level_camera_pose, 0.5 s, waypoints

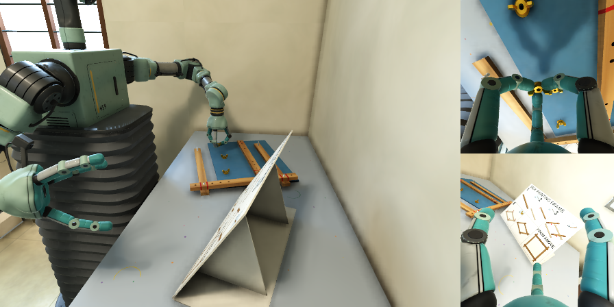R -245 256 428, 91 7 41, 41 4 -91, 142, tips 0 -82 147, 71 41 147, -71 41 147. L -53 451 1105, 0 100 0, 94 0 34, 15, tips 0 16 132, 12 -7 131, -14 -8 132. Base. Camera 500, 1 41 91, 100 -1 0
R439564357591507541541504409142t500500500i500500500m500500500 L487613526500600500594500534015t500500500i500500500m500500500 B500500500

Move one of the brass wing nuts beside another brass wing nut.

L488614502501600500594499533000t500495497i493503496m509505493 B500500501
